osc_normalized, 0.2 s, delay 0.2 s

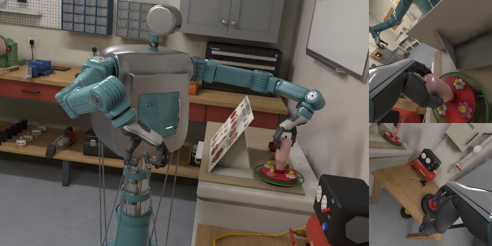R 601 -379 261, 0 0 -100, 61 79 0, 26, tips 16 18 107, 16 75 108, 6 44 74. L 475 401 163, -1 1 -100, 23 97 1, 57, tips 15 -9 124, 24 -81 125, 6 -81 126. Base. Camera 1360 -918 682, -72 62 -29, 62 77 10

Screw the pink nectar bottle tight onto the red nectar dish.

[0.000, 0.000, 0.000, 0.000, 0.000, 0.000, 0.46, 0.000, 0.000, 0.000, 0.000, 0.000, 0.000, 0.000, 0.000, 0.000, 0.001, 0.001, 0.010, 0.001, -0.001, 0.628, -0.35, 0.000, 0.000, 0.000, 0.000, 0.000, 0.000, 0.000, 0.007, 0.000, 0.000, 0.000, 0.000]
